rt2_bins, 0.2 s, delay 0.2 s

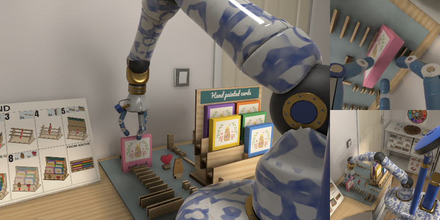R 637 41 145, 17 0 -98, 98 0 17, 41, tips 0 -29 147, 25 14 147, -25 14 147. Base. Camera -114 326 382, 86 -47 -19, -48 -88 -1

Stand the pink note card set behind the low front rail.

0 128 128 127 128 128 128 181 128 128 128 128 128 128 128 128 128 128 128 128
